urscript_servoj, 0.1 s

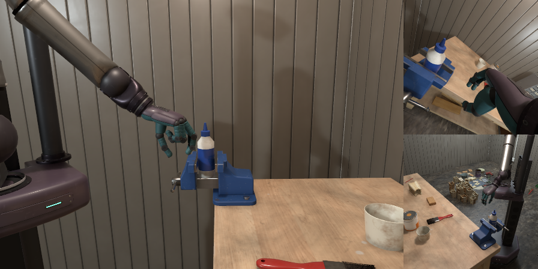R joints -73 5 8 130 -83 26 108, 201 393 186, 13 13 -98, 69 70 18, 37, tips 15 21 124, 24 73 126, 6 72 126, -10 40 66, -21 39 59. Torso joints 733. Camera 798 -53 393, -73 65 -22, 67 74 -3
servoj([-1.2717, 0.0878, 0.1337, 2.2669, -1.4555, 0.4503, 1.8847])
rq_move(158)
set_thumb([0.015, 0.021, 0.124])
set_index([0.024, 0.073, 0.126])
set_middle([0.006, 0.072, 0.126])
set_ring([-0.010, 0.040, 0.066])
set_little([-0.021, 0.039, 0.059])
set_torso([0.733])

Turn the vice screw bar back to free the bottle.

halt
